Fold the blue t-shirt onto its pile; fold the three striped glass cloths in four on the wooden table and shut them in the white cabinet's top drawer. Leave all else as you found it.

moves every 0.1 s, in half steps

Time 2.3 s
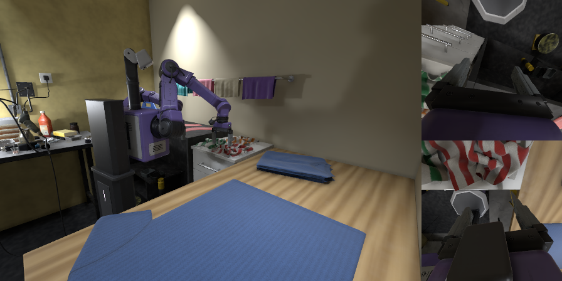C516 R517581517500600500582500443094e447482504 L444585571500600500418500557094e370514608

R500502500 L500502500
E490496
E465486
E431471
E397457
E377448
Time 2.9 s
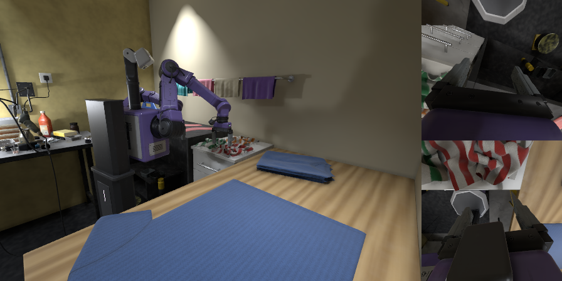C516 R517581517500600500582500443094e447482504 L444585571500600500418500557094e370514608

E374447
E391454
E424468
hold
hold
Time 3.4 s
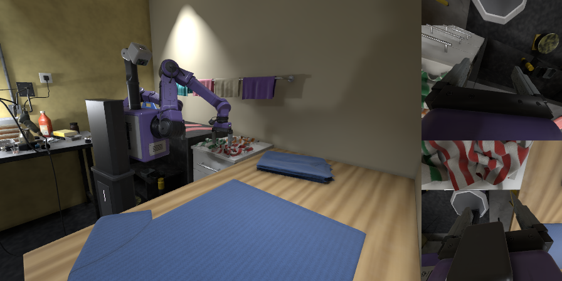C516 R517581517500600500582500443094e447482504 L444585571500600500418500557094e370514608

hold
hold
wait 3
B500500498
B500500493
B500500486
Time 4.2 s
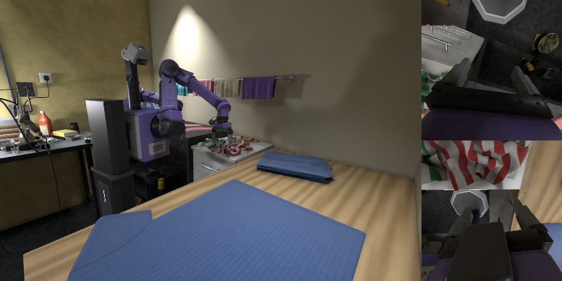C516 R517581517500600500582500443094e448482503 L444585571500600500418500557094e371514608

B500500479
R501502497 B500500473
B500500467
B500500460
L502502499 B500500454
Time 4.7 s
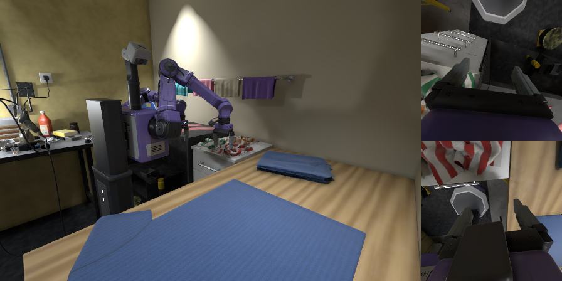C516 R518581506500600500577500436094e448482498 L450585566500600500423500564094e382514609

B500500448
B500500443
B500500437
R500502497 B500500432
B500500428
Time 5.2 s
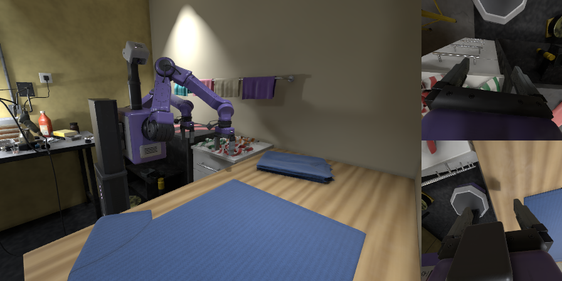C516 R517581478500600500561500421094e447482486 L464585552500600500439500579094e405514609

B500500424
B500500420
B500500416
L499502497 B500500414
B500500412
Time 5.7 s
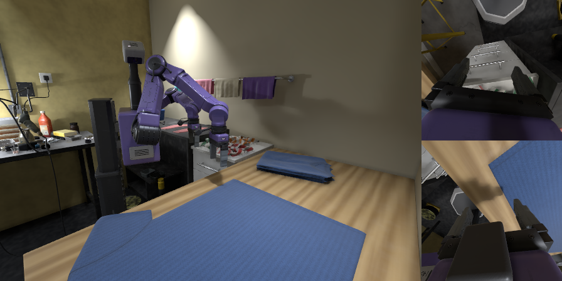C516 R508581448500600500540500408094e441482472 L475585532500600500460500592094e435514601

B500500409
B500500407
R498502499 B500500406
B500500406
B500500406
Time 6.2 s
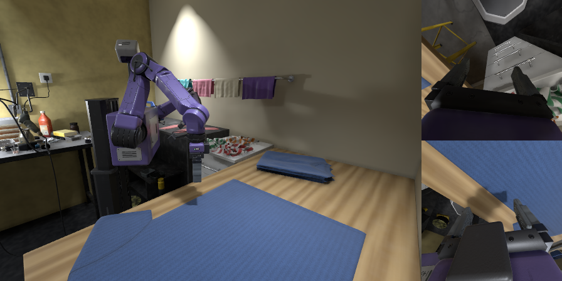C516 R484581411500600500506500400094e431482457 L482585502500600500494500600094e465514582

B500500407
B500500408
B500500409
B500500411
B500500413
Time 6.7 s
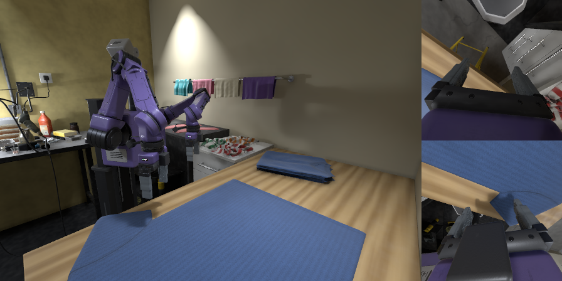C516 R456581388500600500477500403094e416482447 L479585476500600500522500597094e488514555

B500500416
B500500420
B500500424
L501502502 B500500428
B500500432
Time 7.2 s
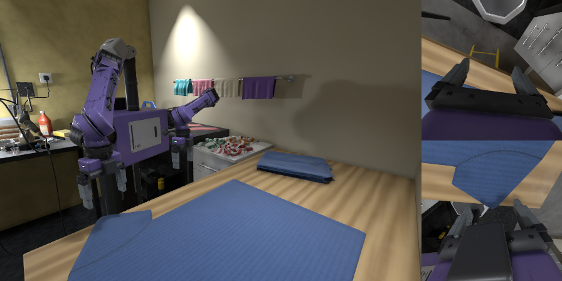C516 R420581374500600500449500414094e402482443 L468585451500600500551500586094e500514527

B500500437
R503502501 B500500443
B500500448
B500500454
B500500460
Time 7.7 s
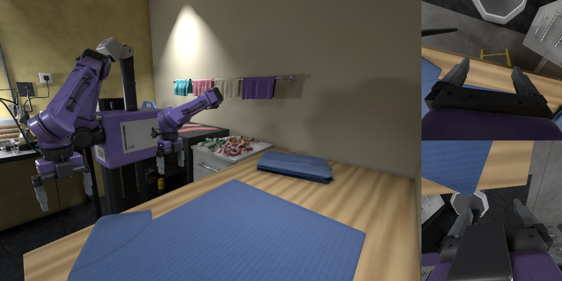C516 R396581371500600500433500425094e391482442 L458585437500600500566500575094e504514505

L501502502 B500500467
B500500473
B500500479
R501502502 B500500486
R503502500 L501502501
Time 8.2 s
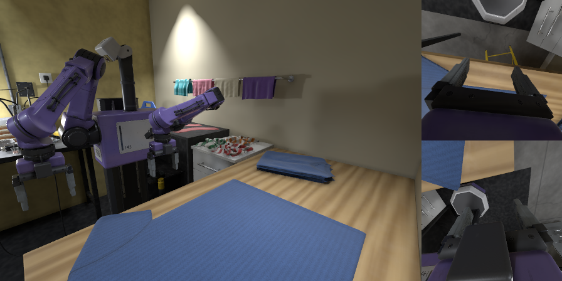C516 R384581371500600500427500432094e386482442 L452585431500600500573500569094e504514495

hold
hold
hold
hold
hold
E509501
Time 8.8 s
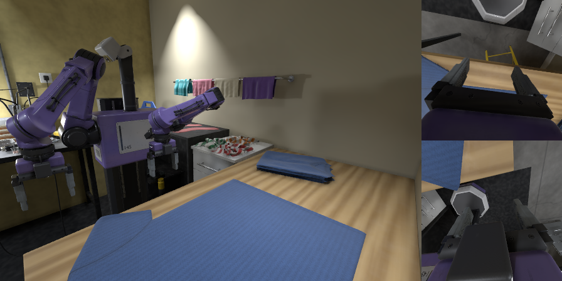C516 R384581371500600500427500432094e386482442 L452585431500600500573500568094e504514495

E529501
E560502
E593503
E624504
E648505
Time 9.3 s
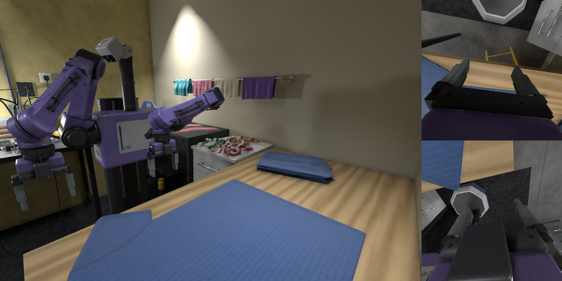C516 R385581371500600500427500432094e386482442 L452585431500600500573500568094e504514495

E663505
E669506
E665506
E652505
E630504
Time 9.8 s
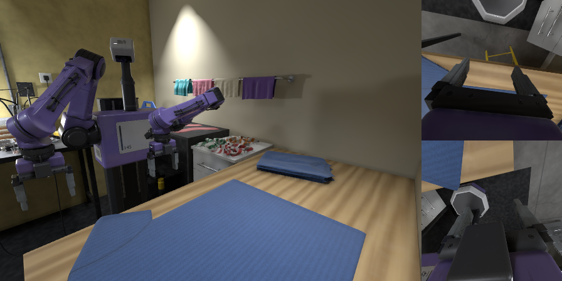C516 R385581371500600500427500432094e386482442 L452585431500600500573500568094e504514495

E601503
E565502
hold
hold
hold
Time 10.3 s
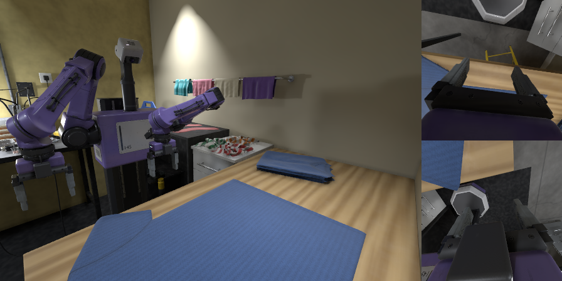C516 R385581371500600500427500432094e386482442 L452585431500600500573500568094e504514495

hold
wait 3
R500496500 L500496500
R500484500e500482503 L500484500e499480501
R500466500e500464503 L500466500e499462501
R500448500e499448504 L500448500e499446501
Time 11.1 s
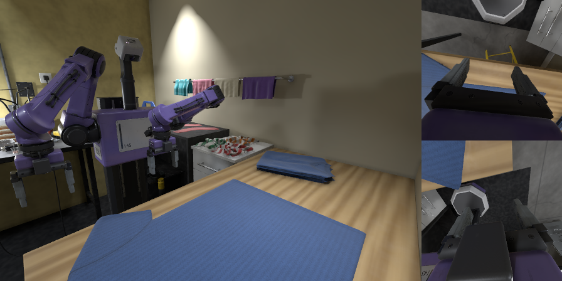C516 R385577371500600500427500432094e386479442 L453582431500600500573500569094e504511496

R499438501e496444507 L499438501e499442504
R500442500e497446506 L499440501e500442503
R500444500e499446504 L500444500e499444501
R500448500e499446501 L500450500e500446500
R500450500e499446501 L500452500e500446500
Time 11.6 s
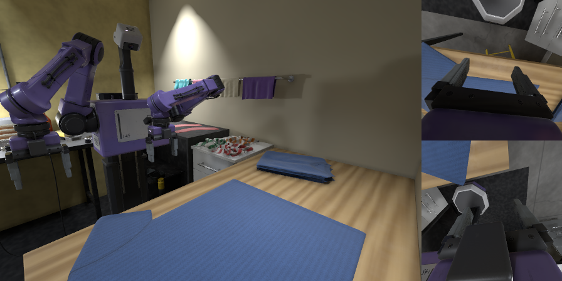C516 R385566371500600500427500432094e385468443 L452570431500600500573500568094e504500496

R500450500e499446501 L500450500e500446500
R500454500e500446500 L500452500e500446500
R500462500e503448494 L500460500e501450499
R500478500e503464494 Le501466499
hold
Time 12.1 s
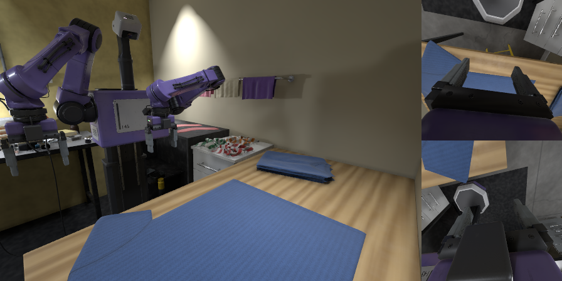C516 R385556371500600500427500432094e386457442 L452561431500600500573500569094e504489495

hold
hold
hold
hold
hold
B508500500
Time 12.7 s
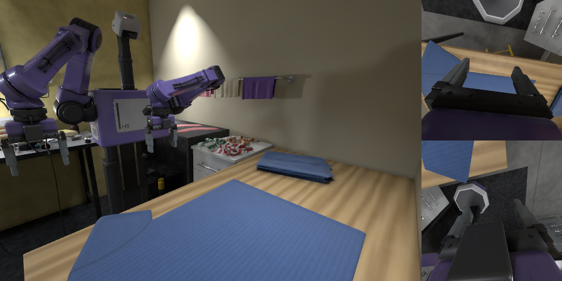C516 R385556371500600500427500432094e386457442 L452561431500600500573500568094e504489495

B523500501
B540500502
B549500503
B550500504
B542500504
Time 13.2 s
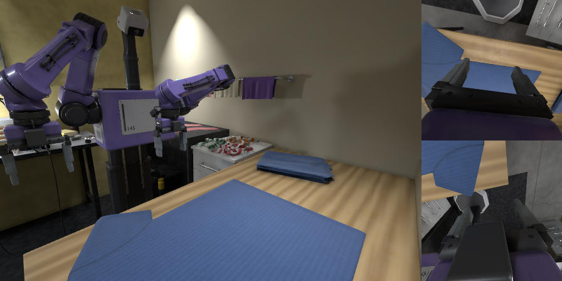C516 R398556357500600500427500431094e398457429 L466561418500600500572500569094e516489483

B528500502
hold
hold
hold
hold
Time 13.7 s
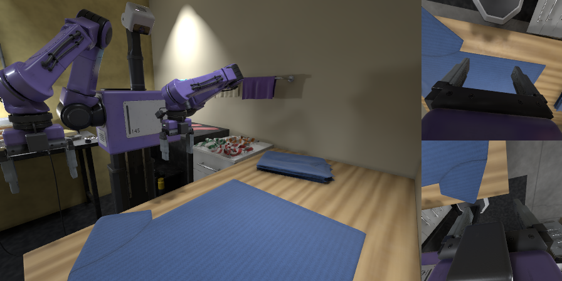C516 R402556352500600500428500431094e403456426 L470560413500600500572500569094e521488479

hold
hold
hold
hold
hold
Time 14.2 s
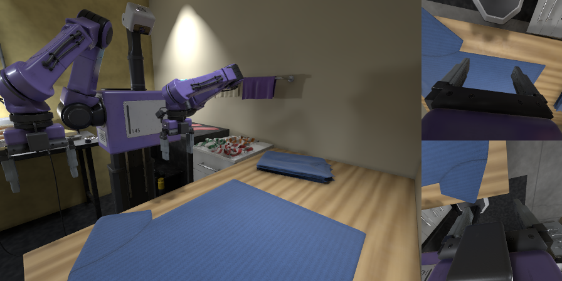C516 R403556352500600500428500431094e403456426 L470561413500600500572500569094e521488479

hold
hold
hold
hold
R496504507503498500500
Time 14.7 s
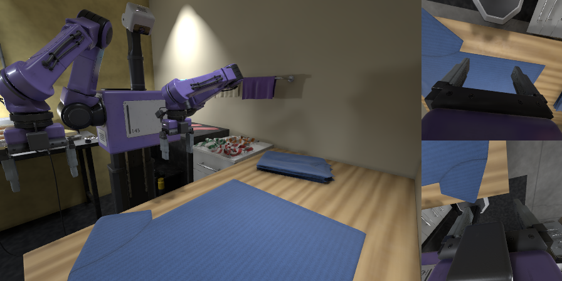C516 R403556352500600500428500431094e403456426 L470561413500600500572500569094e521488479

R496516518509494503500
R498532534519488507500e499500460
R498550554529482511500e494500445
R495564575539472515500e486500428
R491572596548464516500e482504411
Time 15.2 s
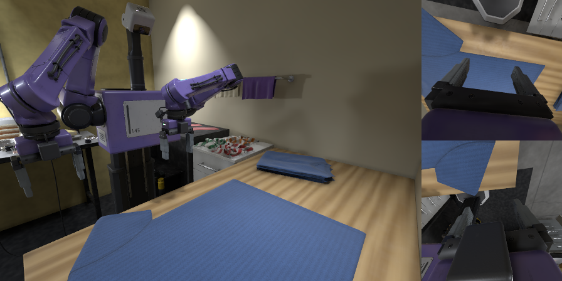C516 R403563360494599514434507425094e401456420 L470561414500600500572500569094e521488479

R486572614556454517500e475508396
R483566622561446517500e470516383
R479558626563436515500e463526374
R479548624562428510500e457540365
R481536612560422504500e449552363
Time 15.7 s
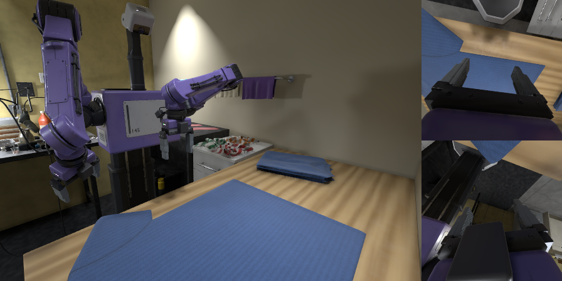C516 R400577385469583547466537413094e393459398 L470561414500600500572500569094e521488479

R487528595552418494500e442566364
R493524574544418486500e436580370
R506524552533420474500e429590380
R522524529522426466500e424600392
R540524510510434457500e420606407
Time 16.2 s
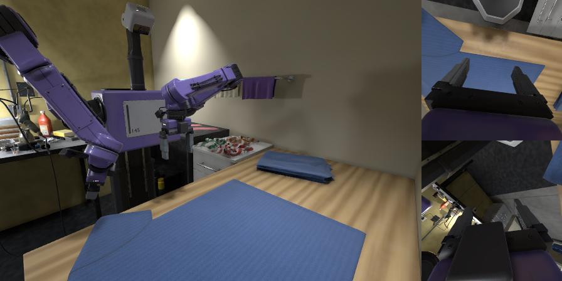C516 R400582400448572546522563425094e378474372 L470561414500600500572500569094e521488479

R555520492499444449500e416610423
R566516474489456445500e415608441
R573508459482468444500e415604455
R571502446475480445500e419598472
R569494436470490450500e427588483
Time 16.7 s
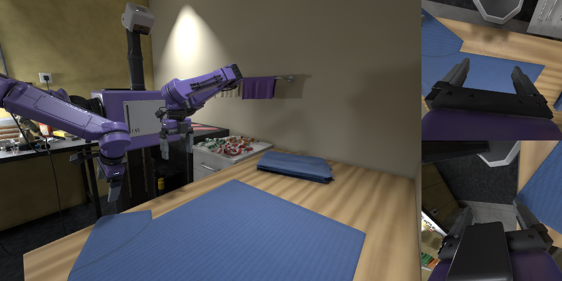C516 R413585394468591525565541436094e359496360 L470561414500600500572500569094e521488479

R559488432469498454500e433578495
R548484432469504460500e443566501
R535482437474508467500e451552505
R524482446477508475500e465540505
R515486459483506483500
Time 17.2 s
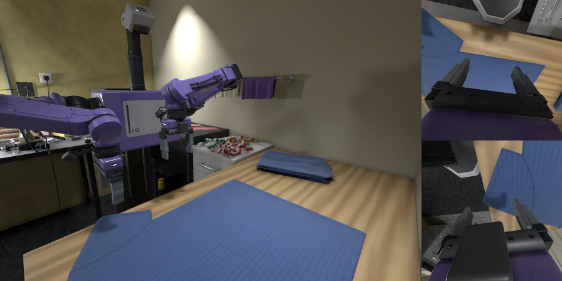C516 R424581380495600505570507429094e345510360 L470561414500600500572500569094e521488479

R508492474488504489500
R503496489
hold
hold
hold
hold
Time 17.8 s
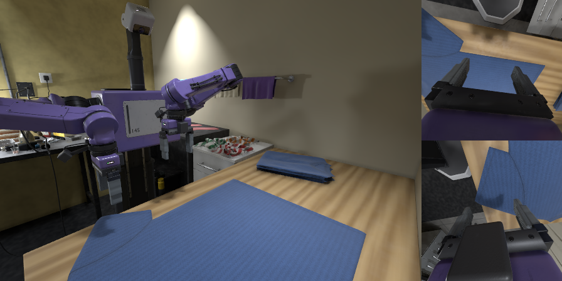C516 R425580377500600500569500428094e342512361 L470561414500600500572500569094e521488479

hold
R496502504
hold
hold
R496502502
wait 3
L500502500
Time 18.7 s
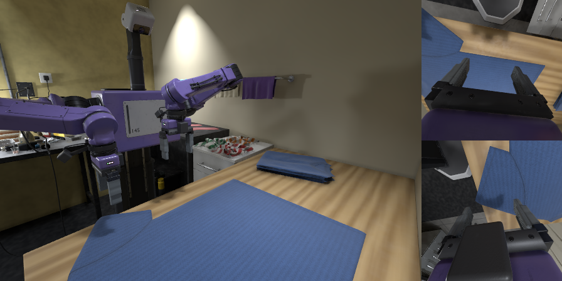C516 R425580377500600500569500428094e342513362 L470561414500600500572500569094e521488479

L503502494494500500500
L508502480487500499500
L513500463477498498500
L521498446469498498500
L528492427459498497500
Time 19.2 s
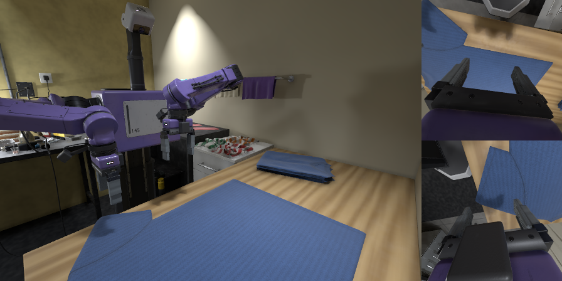C516 R425580377500600500569500428094e342513362 L473560408501599490572507569094e522489480

L533486413450498497500
L537474400442500497500
L540460392432502499500
L538444387426504499500e522522524
L534428389421508502500e523524528
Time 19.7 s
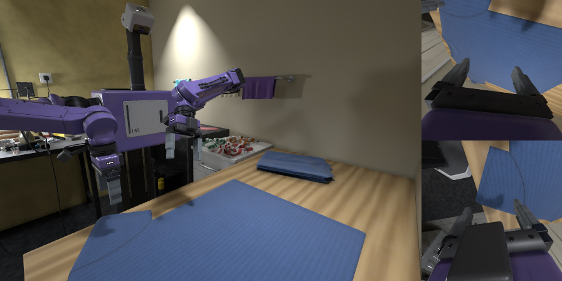C516 R425580377500600500569500428094e342513362 L480556389502589455572530563094e526492484

L529414397419516503500e525526529
L518402412417524503500e528534532
L508394430418532502500e528534535
L493394455421540502500e526538536
L480400484426548499500e525536540
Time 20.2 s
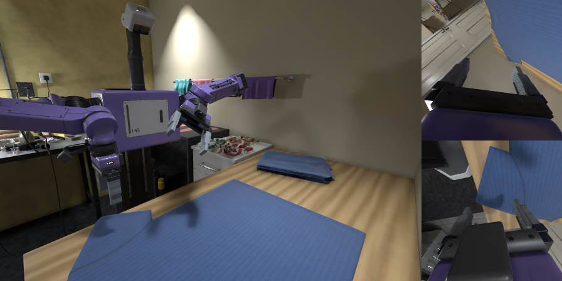C516 R425580377500600500569500428094e342513362 L484534368488546412578559520094e531497491

L465414514435558496500e524538542
L453434544445566489500e521536545
L447462571456572480500e520536546
L446496595468574472500e517532549
L455534611482574464500e515534548
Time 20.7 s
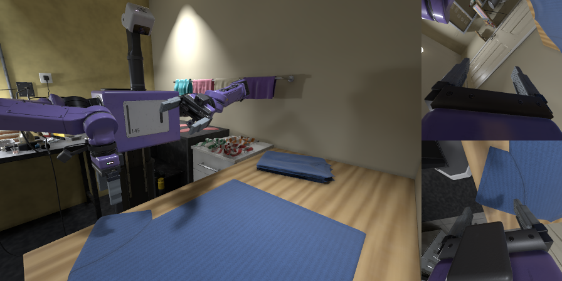C516 R425580377500600500569500428094e342513362 L476521377449514415578549461094e535503502

L468570624496572455500e512534548
L489602630510568446500e511536546
L517628633521560440500e507532542
L546644632530550434500e504528540
L571650628536542430500e502524538
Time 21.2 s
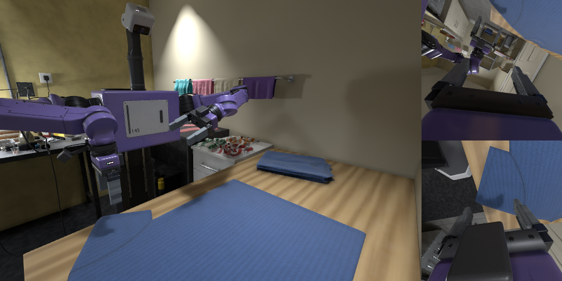C516 R425580377500600500569500428094e342513362 L475541403426542447565526429094e537510514

L595648624541532425500e501522537
L615638617543524425500e501522531
L630622610542514427500e499522530
L637604603541508428500e498514526
L637586594537502433500e498516523
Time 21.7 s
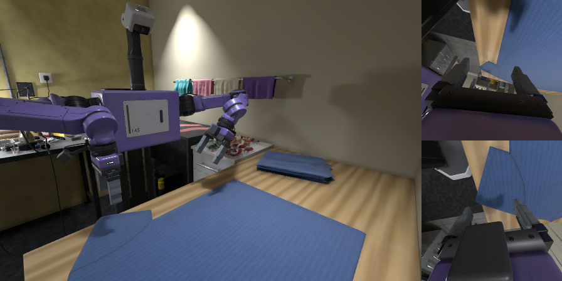C516 R425580377500600500569500428094e342513362 L498569427453585477563514424094e536515524

L629566585534500436500e498508517
L618546576530496443500e497508511
L603532565526496450500e499506507
L586522554520496458500e500510506
L566514541516496468500
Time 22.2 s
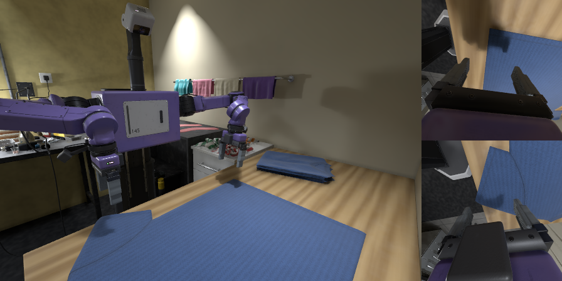C516 R425580377500600500569500428094e342513362 L523579442490599495568504427094e535517529

L545510529511496477500
L526504516
hold
L502500504
hold
hold
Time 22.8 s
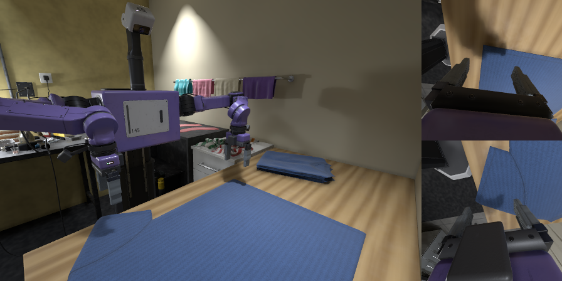C516 R425580377500600500569500428094e342513362 L529580445500600500569500428094e535517530

hold
hold
L496502504
hold
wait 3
R490512502500500500460 L499512501500500500460
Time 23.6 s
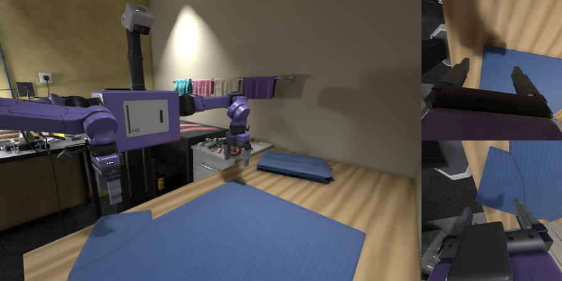C516 R425580377500600500569500428094e342513362 L528580446500600500569500428094e535517531

R483524500500500500460 L497524503500500500460
R472542501500500500460 L497542503500500500460
R467556499500500500486 L497556503501500499488
R467566499 L499566504
R474572498 L499572504
